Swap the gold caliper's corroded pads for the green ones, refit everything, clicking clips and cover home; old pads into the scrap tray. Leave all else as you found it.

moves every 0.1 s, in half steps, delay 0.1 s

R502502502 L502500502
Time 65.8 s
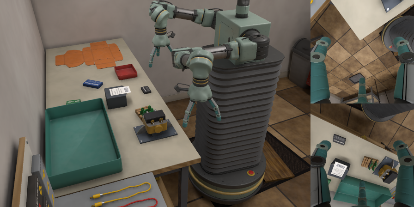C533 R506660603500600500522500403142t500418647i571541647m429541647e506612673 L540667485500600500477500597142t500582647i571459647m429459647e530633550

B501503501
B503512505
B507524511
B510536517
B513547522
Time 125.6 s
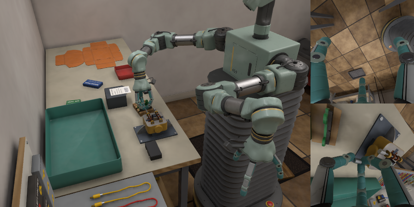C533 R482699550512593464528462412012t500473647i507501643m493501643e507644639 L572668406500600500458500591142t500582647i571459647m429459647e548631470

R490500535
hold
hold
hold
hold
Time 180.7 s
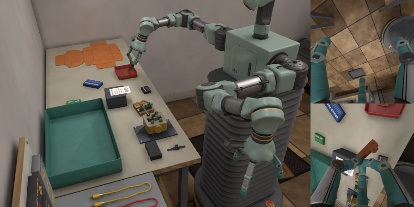C533 R462679644459591494591541502000t500493644i501505643m496503644e552629683 L572668406500600500458500591142t500582647i571459647m429459647e548631469

R471502640518462518500
R471502640518462518500
R472506638520462518500e496506500
R474522630518464516500e486510496
R476542616518468516500e479512493
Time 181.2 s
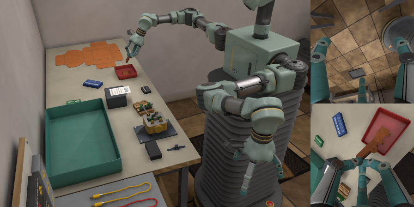C533 R456679672451587492581549531000t500493644i501505643m496503644e557629685 L572668406500600500458500591142t500582647i571459647m429459647e548631469

R483560589515476512500e475510493
R489568561511484509500e471510491
R494562534e473508491
R498548520504496502500e475508491
R501530510e479506491
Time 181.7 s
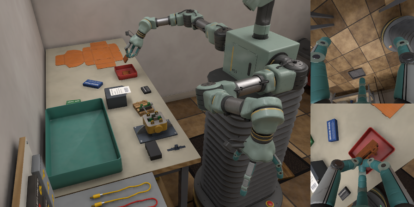C533 R453690686446584492573551546000t500493644i501505643m496503644e555630685 L572668406500600500458500591142t500582647i571459647m429459647e548631469

hold
hold
hold
hold
R500522504
R498542504
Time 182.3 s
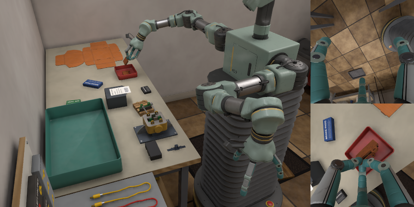C533 R453693687446584492572551546000t500493644i501505643m496503644e555631684 L572668406500600500458500591142t500582647i571459647m429459647e548631469

R497558506498498500500
R497562506
R497554506
R500546504500500502500
R502538504
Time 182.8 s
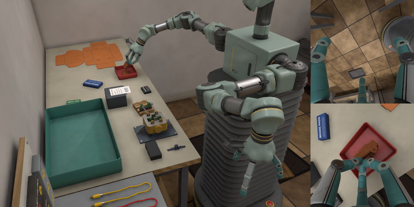C533 R452703687446584491572551546000t500493644i501505643m496503644e551632683 L572668406500600500458500591142t500582647i571459647m429459647e548631469

R502530504
R502522504
hold
hold
hold
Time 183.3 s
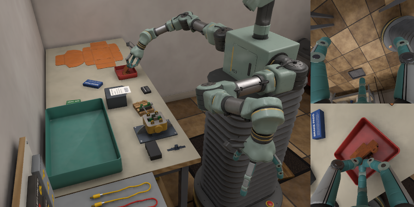C533 R452708687445583491572552546000t500493644i501505643m496503644e550633682 L572668406500600500458500591142t500582647i571459647m429459647e548631469

Rt500523484i475482475m529483473
Rt500508495i490493493m511493492
Rt500499500i501500500m499500500
R499504506t500498500i502501500m498501500
Rt500498500i504501500m497501500
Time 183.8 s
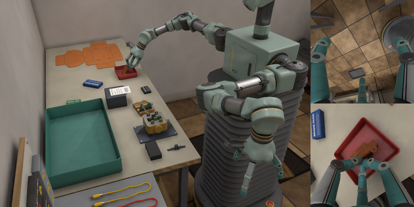C533 R452708687445583491572552546000t500490645i501506643m494503645e550633682 L572668406500600500458500591142t500582647i571459647m429459647e548631469

Rt500497499i503500499m499502499
Rt500490500i510502501m493506500
Rt500489501i510502502m492506500
Rt500494502i510502503m493504501
hold
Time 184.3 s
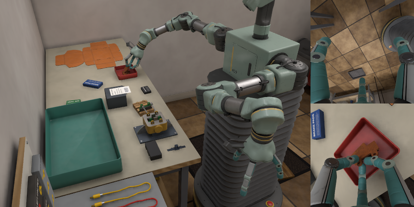C533 R452708687445583491572552546019t500479645i512509645m486509645e550633682 L572668406500600500458500591142t500582647i571459647m429459647e548631469

Ri504501501m498501501
hold
R504500504
R513484506m499500500
R525464507
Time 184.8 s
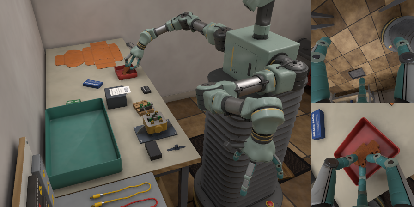C533 R453708687445583491572552546024t500480646i517510646m483510647e551633683 L572668406500600500458500591142t500582647i571459647m429459647e548631469

R531444508
R530432500498502498500
R526434469493510493500e525490511
R522444434487520488500e510492503
R520464398482532484500e490496497
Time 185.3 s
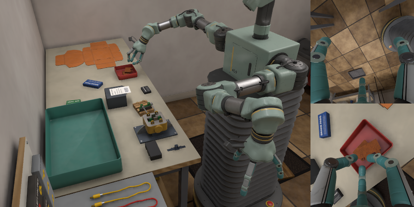C533 R458696685447584491574551544025t500480646i517510646m482510647e560630686 L572668406500600500458500591142t500582647i571459647m429459647e548631469

R519482377478542479500e477500493
R520494365477548477500
R520500363477550477500
R523502362479550475500
R524504364481550476500
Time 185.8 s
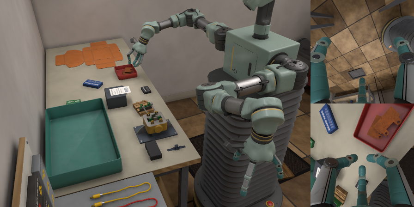C533 R462692659457590493589544512025t500480646i517510646m482510647e556629685 L572668406500600500458500591142t500582647i571459647m429459647e548631469

R522502362481552476500
R522502362482554478500
R522502362482554478500
R522502362484554478500
R522502362487554476500
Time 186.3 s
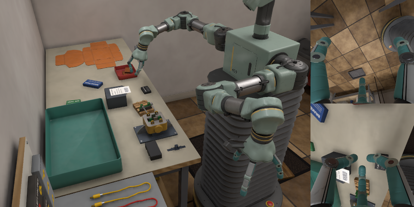C533 R467693631469595495592528474025t500480646i517510646m482510647e541632678 L572668406500600500458500591142t500582647i571459647m429459647e548631469

R522502362489554477500e383518414
R523500360491554477500e383516401
R522500362492554479500e386510394
R522500362492556479500
R522502364494556479500
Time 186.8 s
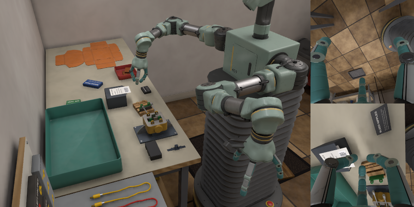C533 R472693602483599498579512440025t500480646i517510646m482510647e522634662 L572668406500600500458500591142t500582647i571459647m429459647e548631469

R522502366496554479500
R521502372498550482500
R519502389498544484500
R517502409500538486500
R512500431499530490500
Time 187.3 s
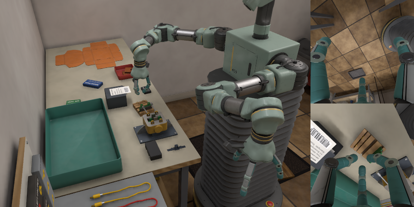C533 R476693576496600500554502416025t500480646i517510646m482510647e508637642 L572668405500600500458500591142t500582647i571459647m429459647e548631469

R510500449499522492500
R506500468
R506502487500506498500
R502502498
hold
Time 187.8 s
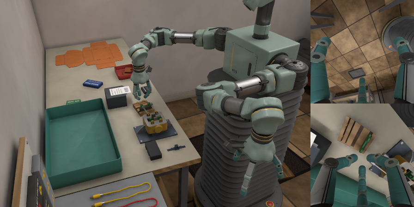C533 R477693567500600500543500410025t500480646i517510646m482510647e505638636 L572668406500600500458500591142t500582647i571459647m429459647e548631469

hold
R502518504t500504500i497498500m504498500
R502536504t500505500
R501554506498500500500t500502500i499499500m502499500
R501558506t500508496i490494495m511494494
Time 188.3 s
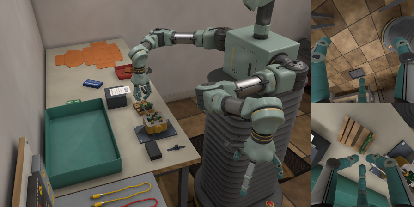C533 R477697567500600500543500410018t500483646i515509646m485509647e505640636 L572668406500600500458500591142t500582647i571459647m429459647e548631469

R502554504t500501500i499499500m501499500
R502548504t500507497i492495496m509495496
R502538502t500512494i486492491m515491491
R502530502t500497502i503502502m497502502
R502520502
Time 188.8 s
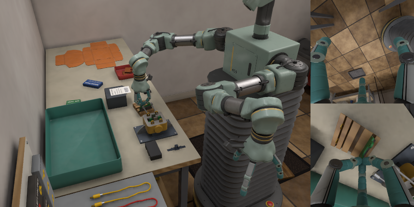C533 R477705567500600499543499410000t500491643i507504642m494503643e506645636 L572668406500600500458500591142t500582647i571459647m429459647e548631469

Rt500492504i507505505m491505505
hold
Rt500499500i501501501m498501501
Rt500501500
Ri500499499m501500499
